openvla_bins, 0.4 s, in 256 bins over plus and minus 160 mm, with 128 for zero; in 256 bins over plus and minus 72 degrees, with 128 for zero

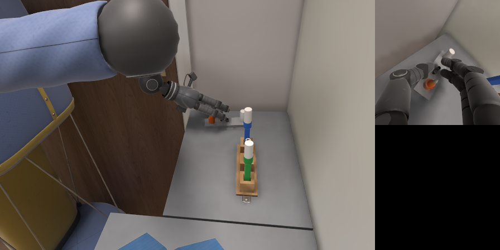R 114 -45 942, 87 34 36, 33 14 -93, 14, tips 0 -19 176, 15 17 178, -15 18 178. Camera 590, -9 -79 -60

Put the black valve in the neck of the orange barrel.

129 132 132 128 128 128 24 128 128 128 128 128 128 128 128 128
